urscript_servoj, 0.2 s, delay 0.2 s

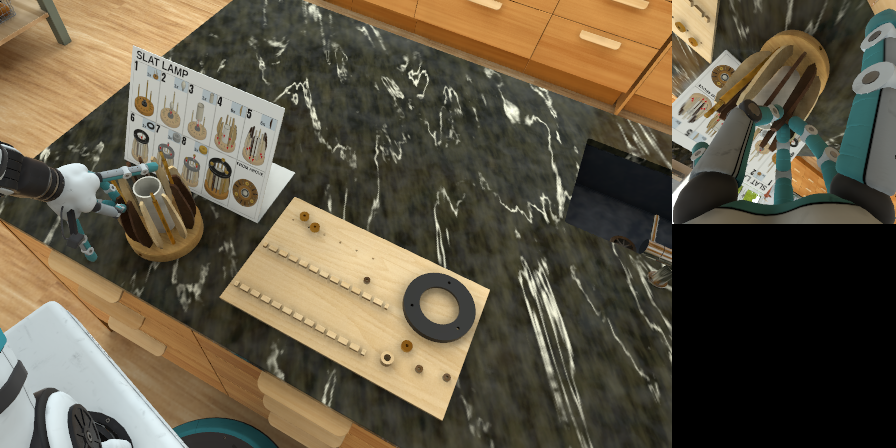R joints -70 34 117 -61 32 31, 343 440 189, 50 1 -86, -5 100 -1, 12, tips 0 -14 146, 108 -35 133, 9 11 147, -9 11 147, -109 -35 133. Torso joints 913. Base. Camera 205 -214 954, 45 32 -83, 66 -75 7
servoj([-1.2247, 0.5931, 2.0399, -1.0659, 0.5644, 0.5397])
rq_move(235)
set_thumb([0.000, -0.014, 0.146])
set_index([0.108, -0.035, 0.133])
set_middle([0.009, 0.011, 0.147])
set_ring([-0.009, 0.011, 0.147])
set_little([-0.109, -0.035, 0.133])
set_torso([0.913])
set_base([0.000, 0.000, 0.0000])

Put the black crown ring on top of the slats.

servoj([-1.1356, 0.5242, 1.9875, -0.4753, 0.5603, -0.0929])
rq_move(233)
set_index([0.111, -0.036, 0.130])
set_little([-0.111, -0.036, 0.131])
